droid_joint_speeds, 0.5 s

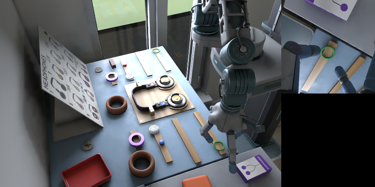R joints 34 -105 40 93 0 47 87, 338 312 48, 0 -1 -100, 96 -28 0, 50, tips 0 -35 157, 124 0 138, 0 34 157, -124 0 138. Torso joints 554. Camera 716 716 768, -19 -69 -70, -95 31 -5

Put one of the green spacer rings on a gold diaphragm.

[-0.01, 0.01, 0.12, 0.02, 0.00, -0.15, 0.00, 0.69, 0.000, 0.000, 0.000, 0.000, 0.000, 0.000, 0.000, 0.000, 0.000, 0.000, 0.000, 0.000, 0.000]
